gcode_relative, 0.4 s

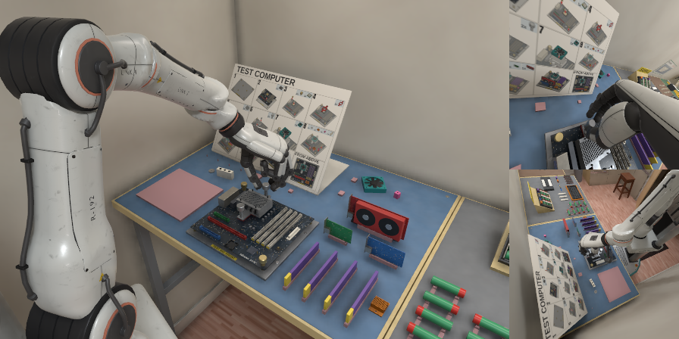R 569 217 77, -1 0 -100, 86 -51 -1, 18, tips 22 47 176, 34 86 178, 9 87 178, -14 59 87, -31 57 78. Base. Camera 65 -424 667, 49 67 -56, 79 -61 -4

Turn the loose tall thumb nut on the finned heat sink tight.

G91 G1 X-1.4 Y-0.2 Z-1.5 A-0.1 B0.2 C25.9 S17.6
M100 (ring) 0.2 -0.5 3.3
M100 (little) 0.2 -0.7 2.3
